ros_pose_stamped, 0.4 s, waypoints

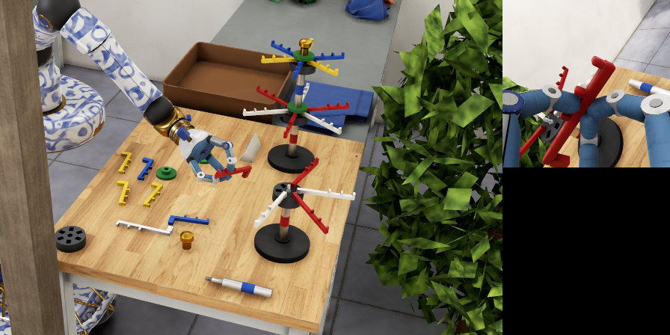R 693 -247 227, 86 -43 -27, -37 -16 -92, 6, tips 0 -15 132, 6 6 131, -6 7 130. Base. Camera 1036 -1544 1132, -19 82 -55, 96 27 7
pose: {position: {x: 0.6929, y: -0.2474, z: 0.2267}, orientation: {x: -0.519, y: 0.604, z: -0.558, w: 0.233}}
gripper: {position: 0.0055}
thumb: {thumb_x: 0.0000, thumb_y: -0.0146, thumb_z: 0.1319}
index: {index_x: 0.0061, index_y: 0.0065, index_z: 0.1306}
middle: {middle_x: -0.0058, middle_y: 0.0067, middle_z: 0.1302}
base: {forward: 0.0000, left: 0.0000, turn_left: 0.000}

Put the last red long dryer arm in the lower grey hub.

pose: {position: {x: 0.7045, y: -0.2254, z: 0.2338}, orientation: {x: -0.264, y: 0.690, z: -0.655, w: 0.161}}
gripper: {position: 0.0003}
thumb: {thumb_x: 0.0000, thumb_y: -0.0044, thumb_z: 0.1267}
index: {index_x: -0.0050, index_y: -0.0044, index_z: 0.1186}
middle: {middle_x: 0.0041, middle_y: -0.0022, middle_z: 0.1202}
